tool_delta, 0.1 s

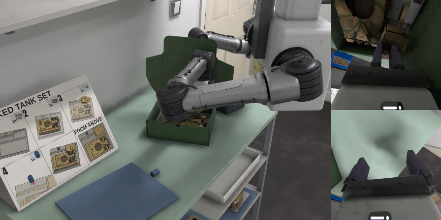R 96 725 1654, -33 94 -2, -5 0 100, 94. L 145 716 1338, -1 100 -1, 18 1 98, 20. Base. Camera 832, 0 49 87, 100 -1 0

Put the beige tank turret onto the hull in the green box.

R500500500500500500500 L498511523500505501480 B500500500
